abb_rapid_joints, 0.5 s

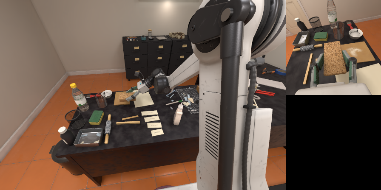R joints -1 31 138 55 88 91, 641 211 860, 2 82 -57, 100 -3 0, 61. Torso joints 152. Base. Camera 65 188 1338, 76 -11 -64, -14 -99 0
MoveAbsJ [-0.7,30.9,138.1,55.0,88.3,91.3], vmax, fine, tool0;
g_MoveTo 60.7;
Set_torso [151.5];
Set_base [0.0,0.0,0.0];

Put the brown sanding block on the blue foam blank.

MoveAbsJ [10.0,22.8,131.6,54.3,79.1,97.8], vmax, fine, tool0;
g_MoveTo 45.7;
